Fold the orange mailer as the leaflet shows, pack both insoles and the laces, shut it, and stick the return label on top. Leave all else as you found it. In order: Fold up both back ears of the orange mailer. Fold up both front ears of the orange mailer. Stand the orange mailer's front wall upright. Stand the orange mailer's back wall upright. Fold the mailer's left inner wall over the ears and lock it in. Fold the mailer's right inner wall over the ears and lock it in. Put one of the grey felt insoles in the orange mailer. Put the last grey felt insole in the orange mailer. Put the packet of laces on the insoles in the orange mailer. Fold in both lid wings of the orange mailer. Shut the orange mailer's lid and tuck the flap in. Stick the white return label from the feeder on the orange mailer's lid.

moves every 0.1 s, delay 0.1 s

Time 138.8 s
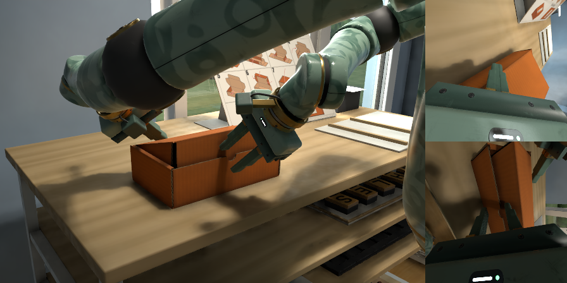C518 R506563413443570543457430556035e577509447 L473565444549565557582443495000e482514351

hold
hold
R502500498
R505495495499500499465
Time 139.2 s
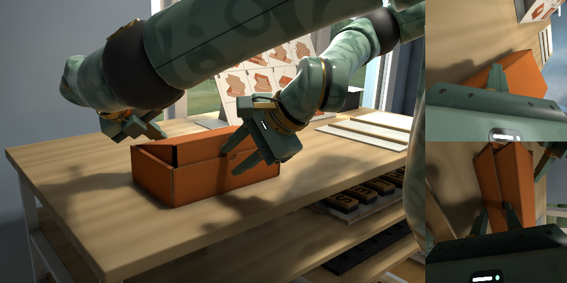C518 R506564412443570543456430556035e577510447 L473565444549565557582443495000e482514351

R504477496494500496500e499485508
R501459502489500493500
R492456515485500491500
R484466526484500490500
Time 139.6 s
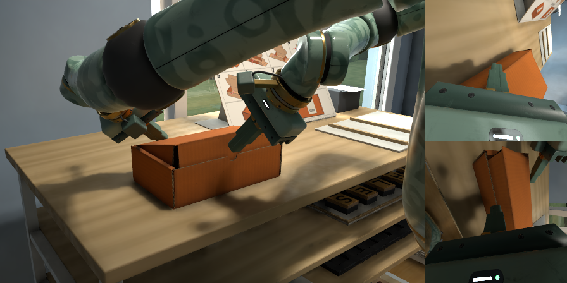C518 R507555412448577537453437562000e577504451 L473565444550565557582442495000e482514351

R483494526487500492500
R488523519492500495500
R495535509496500498500
R500534501
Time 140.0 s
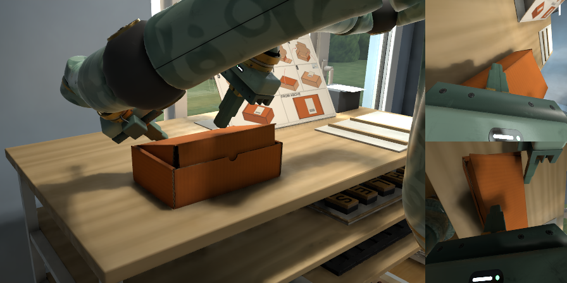C518 R501552422458588522446457572000e580501455 L473565444550565557582442495000e482514351

R502525499
R501514499
R501506499
hold
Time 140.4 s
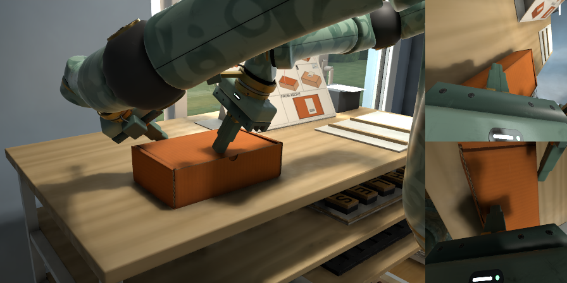C518 R501562422458588521446457573000e582507454 L473565444550565557582442495000e482514351

hold
R506485506500500500522 L491485501
R514469515 L482470501
R524469531501500500500 L485466496
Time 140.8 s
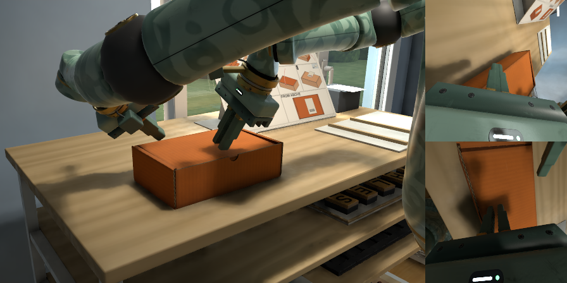C518 R502558424458588521446457572021e582506455 L470560444550565557582442495000e482513352

R533478544 L492471491e488486488
R536483549502500501500 L497482493
R536483550502501501500
R536484550
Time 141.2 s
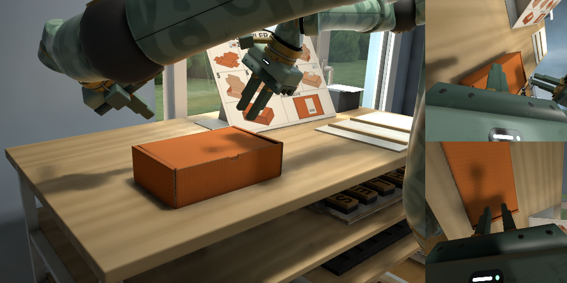C518 R516548443457587523446455571022e597500469 L467551442550566557582442495000e478507349

R536485550502500500500
R537489551504500501500
R538494551505501502500
R537499551506502502500
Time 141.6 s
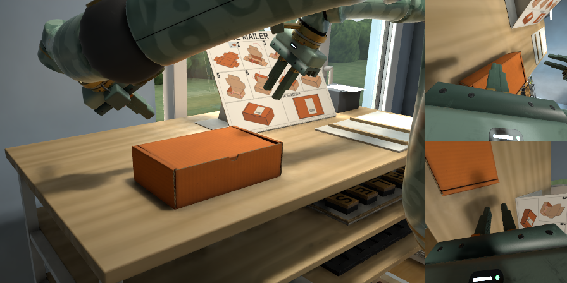C518 R532543466456586526448451570022e620496478 L467551442550565557582442495000e478507349

R536502551507502502500
R536504551508501503500
R537505552508501503500
R538505551508502503500
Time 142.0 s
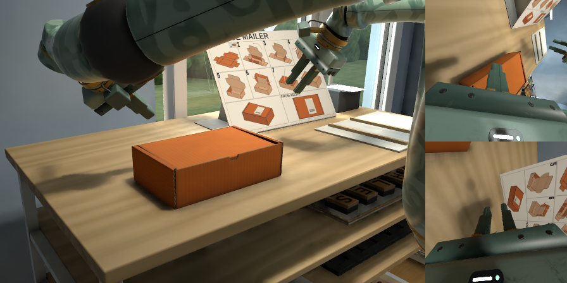C518 R549545492453580537452441565022e648495479 L467551442550565557582442495000e478507349

R537505550508502503500
R537505550509502504500
R537505550511502505500
R538505550511502505500
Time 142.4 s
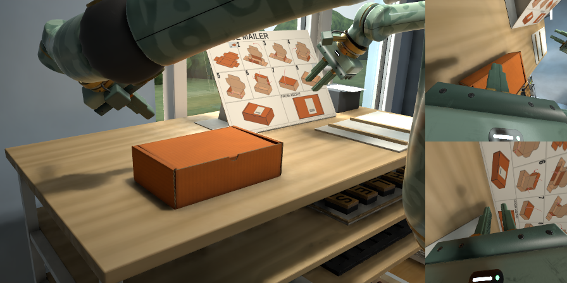C518 R564547512450572547457431558022e660494476 L467551442550565557582442495000e478507349

R539504550511502504500
R538504549511502504500
R535505546511502505500
R529504538509502504500
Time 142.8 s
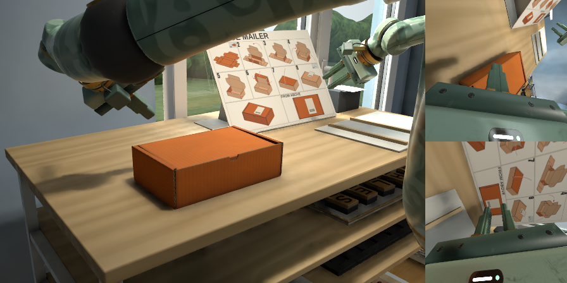C518 R580549534447560560463420547022e671493471 L467551442550565557582442495000e478507349

R522502528507502503500
R511501514
R503500504
hold
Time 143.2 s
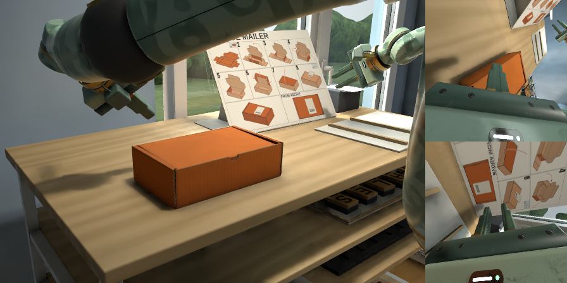C518 R588550544446553565467415541022e673494470 L467551442550565557582442495000e478507349

hold
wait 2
B500497500
B499490499
B497480498
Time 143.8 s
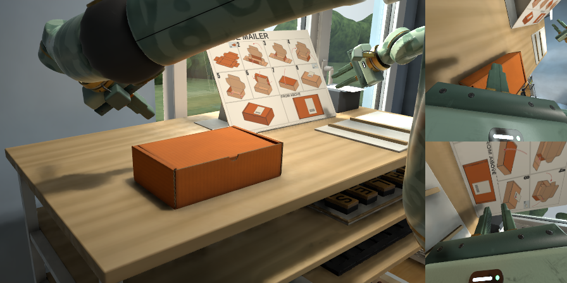C518 R588550544446553566467415541022e673494470 L467551442550565557582442495000e478507349

B496470498
B496462497
B496457497
B495456497
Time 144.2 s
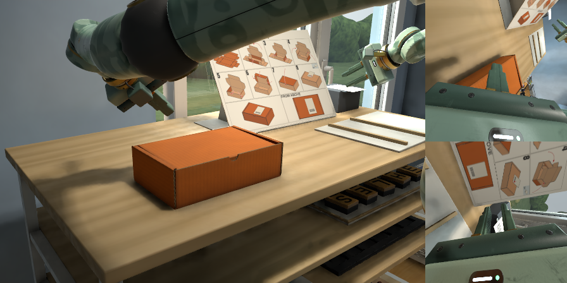C518 R599550552446553566467415541022e684494477 L478551450550565557581442494000e488507357

B495457497
B495461496
B496468497
B497477498
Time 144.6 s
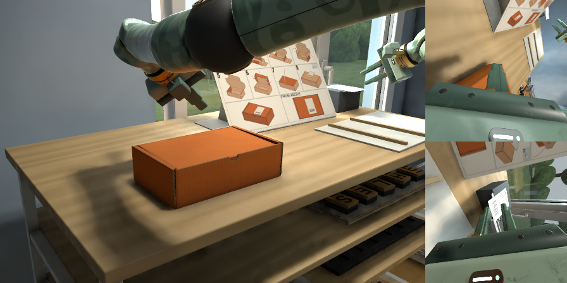C518 R617550563447553566468415542022e701494487 L495551463551566556582442494000e503507370

B499486499
hold
hold
hold
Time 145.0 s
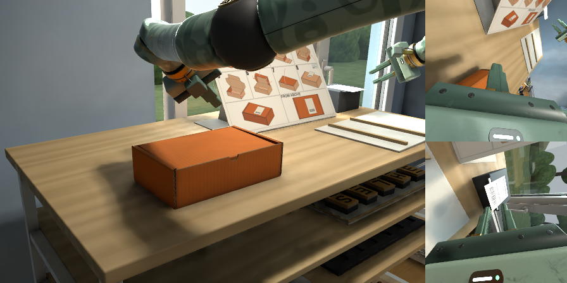C518 R623550567447553567468415542022e707494491 L500551467551566556582442493000e509507374

hold
hold
hold
hold
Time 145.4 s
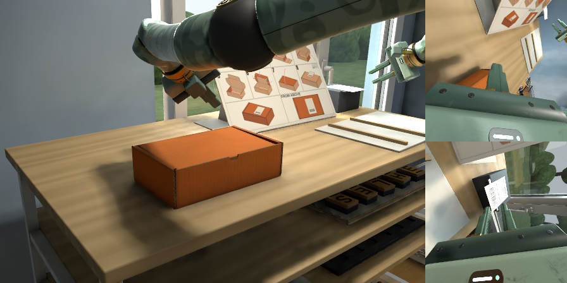C518 R623550567447553567468415542022e707494491 L500551467551566556581442493000e509507374

R498504501507500505503
R497510503513500510500e501534489
R497513503515499511500
R498511503514500510500
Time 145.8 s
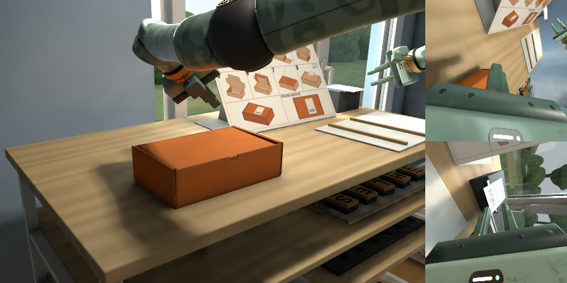C518 R622552568443542571474409533025e707501489 L500551467551565556581442493000e509507374

R499509501511500508500
R499506501509500507500
R496503502509500507500
R497503502509500507500
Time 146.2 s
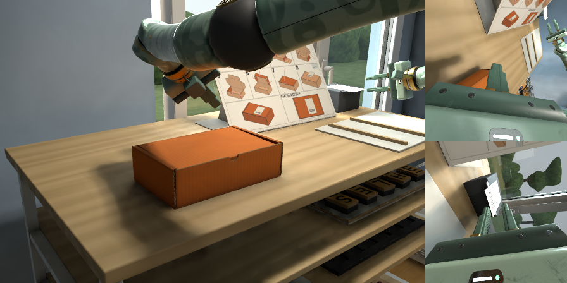C518 R621556569439521576487402517025e705521480 L500551467551565556581442493000e509507374

R500503505509501506500
R504508505508502505500e429558455
R499512507507501504500e431533476
R490509513506500504500e447509500
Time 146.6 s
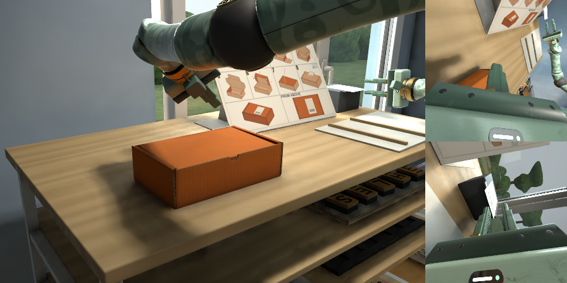C518 R621559571438506578496400505025e684546462 L500551467551566556581442493000e509507374

R488501514e467498510
R491499510501501501475e484496509
R496498505
hold
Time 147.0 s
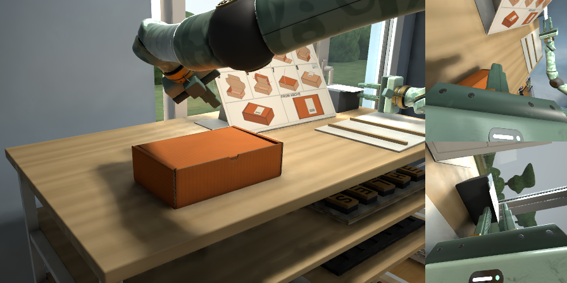C518 R617562576438500578500400500000e668548464 L500551467551566556581442493000e509507374

hold
hold
hold
R504479498500501501500 L502494484490494505500
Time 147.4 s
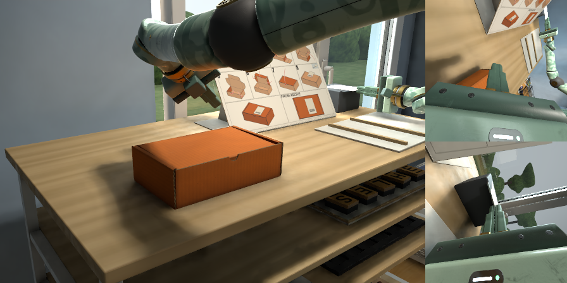C518 R617561576438500579500400500000e668548464 L500551467551565556581442493000e509507374

R509460494500502503500 L505489468480488511500
R514459487500504512500 L507485457475485513500
R517468485500508522500 L508484454472483514500
R517475486499511527500 L506486454471482515500
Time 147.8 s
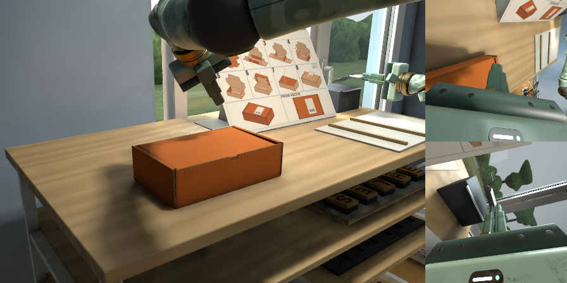C518 R620549573441495581508400500000e677548461 L502546456533583544587455519000e502499362

R516477485499511526500 L505487454471483515500
R507479481498503518500 L504487459474485513500
R495481478496494508500 L504488467479488510500
R479485477495486499500 L503492481487493506500
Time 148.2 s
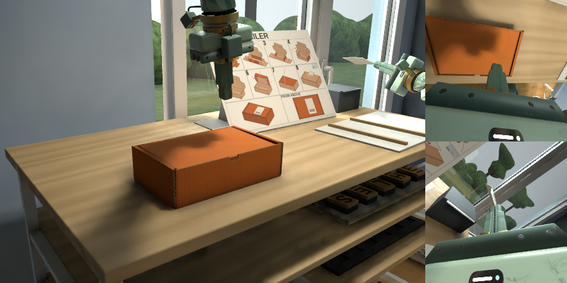C518 R625538565454480587542409502000e678553450 L504540435504600508583493556000e499482359

R467492475495481493500
R460496473495478490500
R456495471494475488500
R455495469493474486500
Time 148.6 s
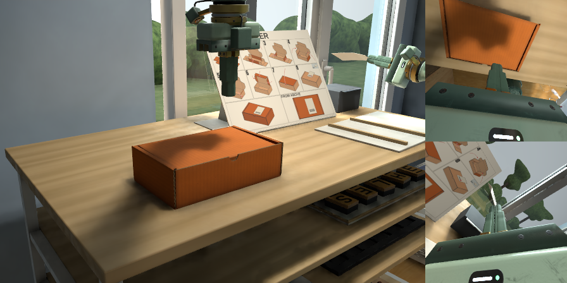C518 R613534555433490574532407517000e701539463 L505539432500600500580500559000e499480360

R456495469493474486500
R459496467495479488500
R462498464498489490500e489459531
R464500459500497492500e484476522
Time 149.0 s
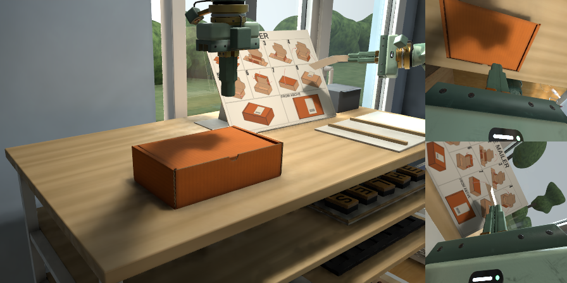C518 R593532541412511546505406532000e706513484 L505539432500600500580500559000e499480360

R464504452502503493500e477496515
R463507447503507494500e469514509
R464507447504508495500
R464506447504508495500
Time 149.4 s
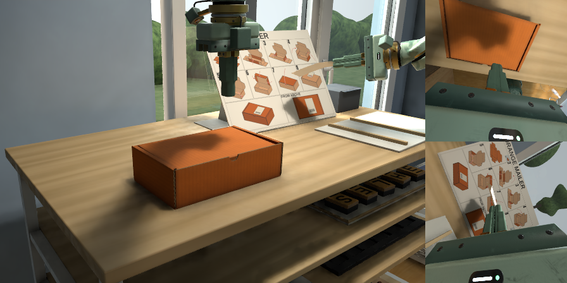C518 R575535517416519550496405530000e691514491 L505538432500600500581500559000e499480360

R464506447503509495500
R463507447504509495500e440543481
R464506448504509495500e438540472
R465506448504509495500e437538462
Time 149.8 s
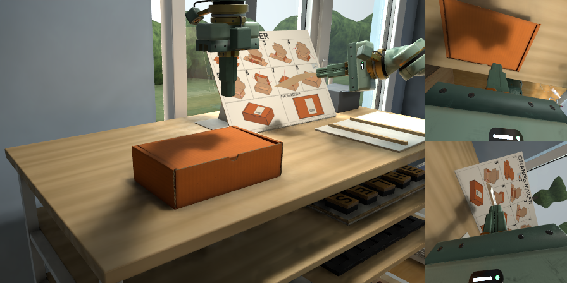C518 R559538493424522561492404525000e665533482 L505539432500600500581500559000e499480360

R464507447504509496500e438533454
R464507447504509496500e439525448
R464506447503509495500e443516444
R468505452503508496500e451507448
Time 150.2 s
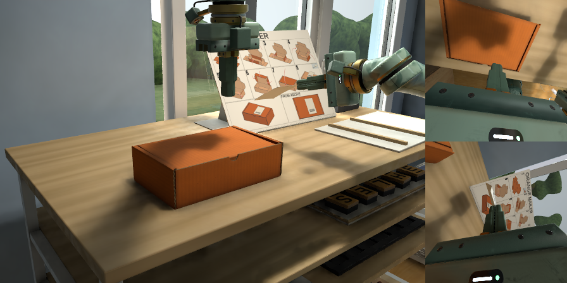C518 R543541470435524573488403521000e639544460 L505539432500600500581500559000e499480360

R475503462502505497500
R484502475501503498500
R494501489
hold
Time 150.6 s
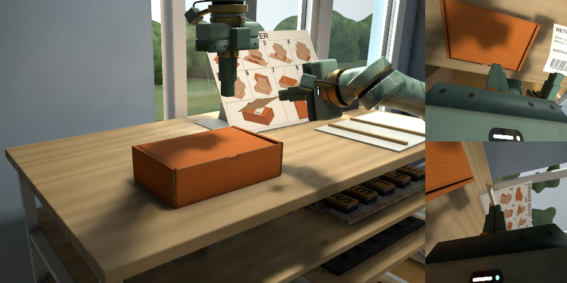C518 R534543456442524578486403520000e629544447 L505539432500600500581500559000e499480360

hold
hold
hold
hold
B499505500
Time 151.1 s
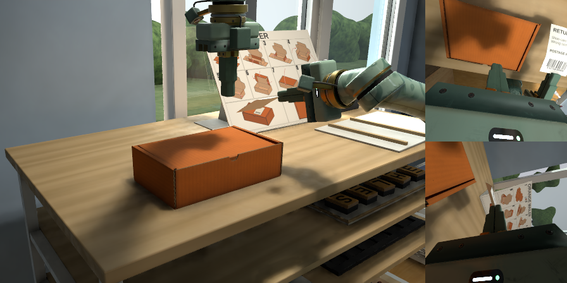C518 R534543456442524578486403520000e628544447 L505539432500600500581500559000e499480360

B498513500
B497523500
B496531500
L499500498 B496537500
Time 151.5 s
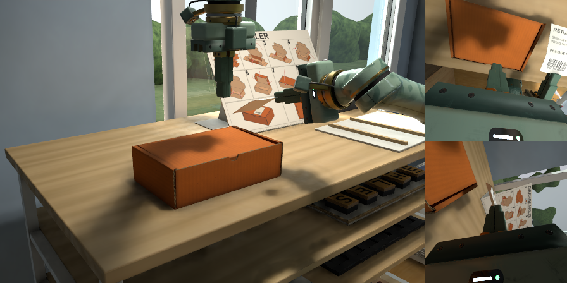C518 R531543452442524578486403520000e625544443 L501538428500600500581500559000e496480355

B495541500
B495542500
B495541499
B495538500
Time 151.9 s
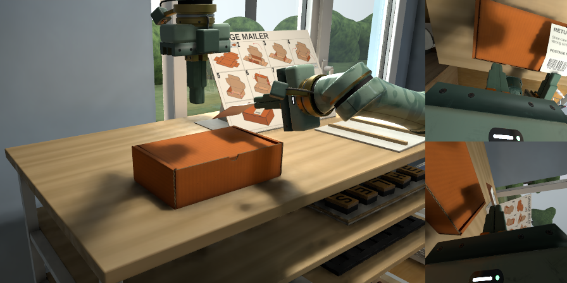C518 R519543438442524578486403520000e613544429 L489539414500600500581500559000e484480342

B496532500
B497523500
B498514500
hold
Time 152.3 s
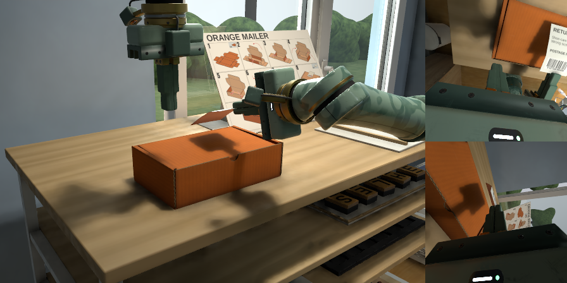C518 R509543427442524578486403520000e603544419 L479539403500600500581500559000e474480332

hold
R502508500 L502507518501500498500 B500500500
R501516498 L502515536503500496500
R500522498499500499500 L502520546504500495500
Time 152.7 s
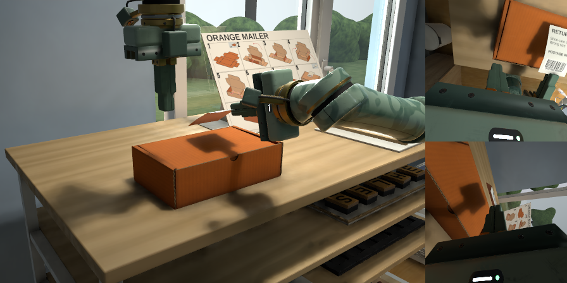C518 R509544426442524578486403520000e603544417 L479540406501600501581498559000e474481333

R501524499 L504521551504500495500
R502522499 L509521552504499496500
R501519500 L515520551504499497500
R500515500 L528517544503500498500
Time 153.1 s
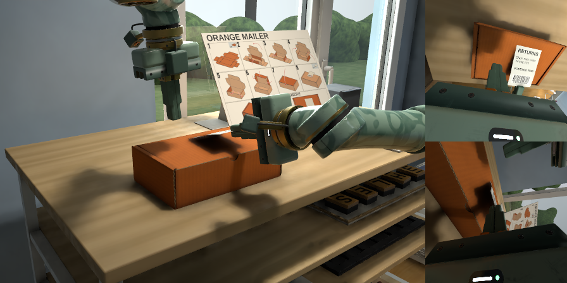C518 R509555426442525578485403521000e605546416 L482550430510599506580488559000e485490357

R500510499 L538514535
R501505499 L531517523
L517521512
L507518505
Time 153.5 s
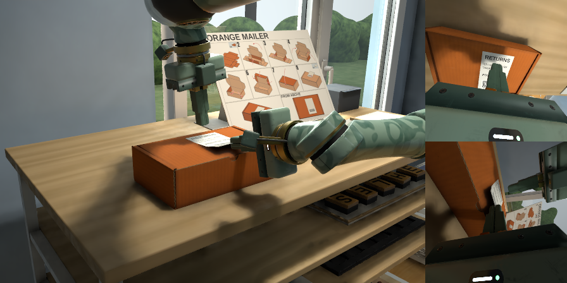C518 R509559426442525578485403521000e605546416 L493557443511599507580487559000e492494367

L502511501
L501508500
L500507500
hold
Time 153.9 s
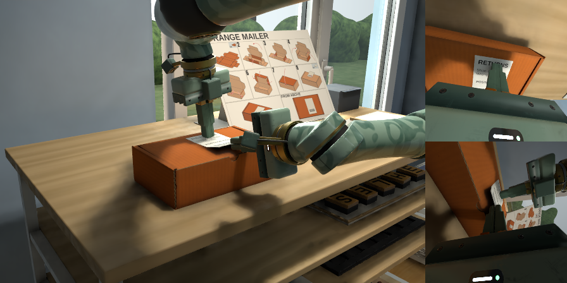C518 R508559426442525578485403521000e605546416 L495563444511599508580486559000e495497368

L500505500
hold
hold
R500498500499500500510
R502496499499500499540
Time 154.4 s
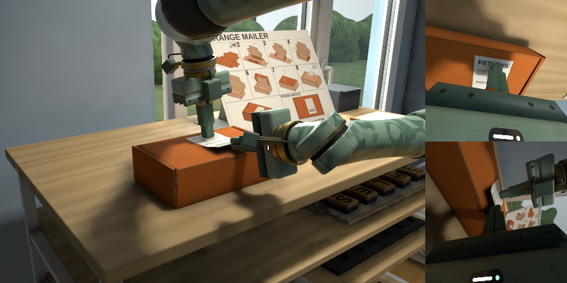C518 R508559426442525578485403521000e605546416 L495563444511599508580487559000e495497368

R511494492496500497540e506503499
R523497487490500493528
R534493499486500489500
R542489515484500487500 L497505500
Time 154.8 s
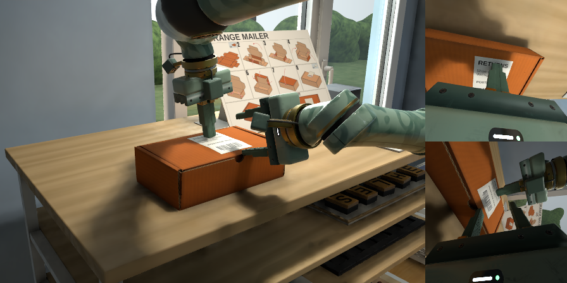C518 R514554424443534575481406528056e607547416 L496562444512599508580486559000e495497368

R544483525484500487500 L496499499
R539479527486501489500e516507498 L501492495
R532482521489501491500 L510491484
R524486514492501494500 L517496475
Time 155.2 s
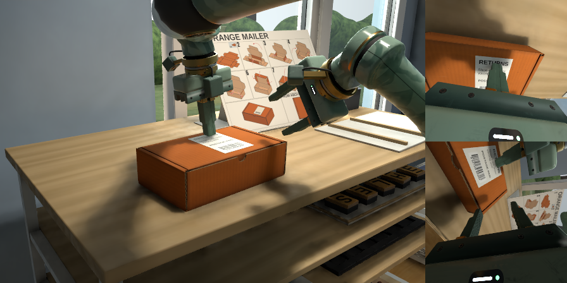C518 R533546435452561563464421549060e618552415 L498560441511599508580487559000e491496365

R513492508496501497500 L513506481
L505513493
L501510500
L500503500
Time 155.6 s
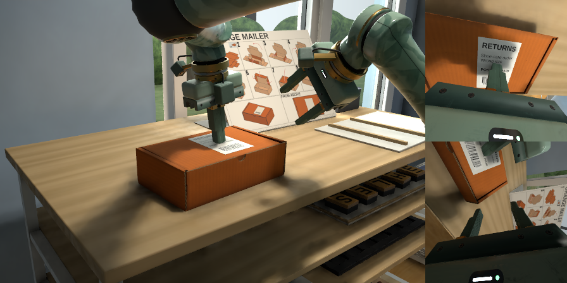C518 R536544437454564561462423552060e619553414 L501563436511599508580486559000e488497360

L501495498
L504489495
L512490484e490491489
L518497475e487494482
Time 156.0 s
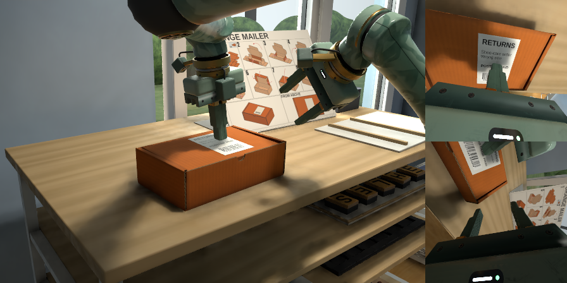C518 R536544437454564561462423552060e618553413 L502560435511599508580486559000e487496360

R501499499 L513507482
L504513494
L501510500
L501503500
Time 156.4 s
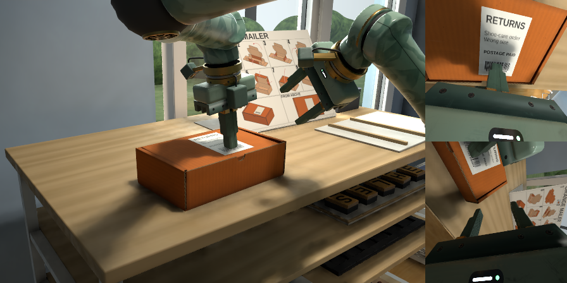C518 R536544437454564562462423552060e618552413 L506563429511599508580487559000e484496355

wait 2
L501503500
L501505500
hold
L501502500
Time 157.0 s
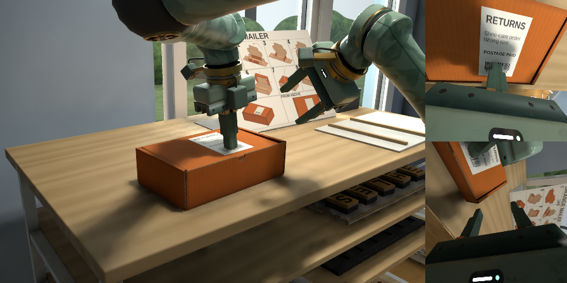C518 R536544437454564562462423552060e619552413 L506563429510599509580487559000e484496355

L499485498499500501500
L496467494498500502540
L485460481497500503540
L474465467496500504540
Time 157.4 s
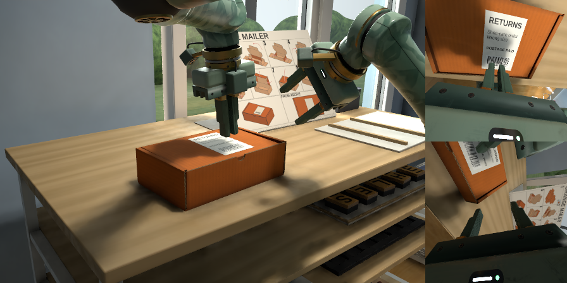C518 R536544437454564562462423552060e618553413 L505554427508599507580490559024e483492354

L468470460496500504521
L467474460496500504500
L473479466497500504500
L480484475498500503500
